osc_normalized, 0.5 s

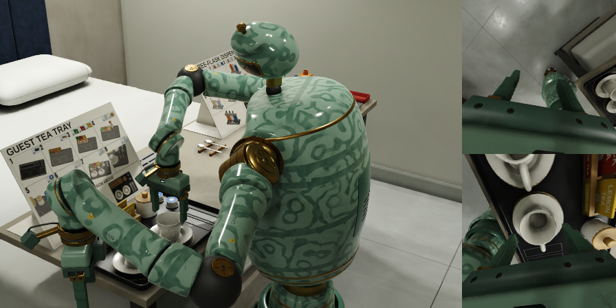R 369 63 88, 1 -1 -100, 97 -24 1, 84. L 329 532 197, 0 0 -100, 38 -93 0, 70. Base. Camera -199 1261 903, 28 -85 -44, -95 -31 0

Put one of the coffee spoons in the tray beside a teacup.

[0.102, -0.602, 0.145, 0.005, -0.002, -0.436, 0.48, 0.000, 0.000, 0.000, 0.000, 0.000, 0.000, -0.27, 0.000, 0.000, 0.000]
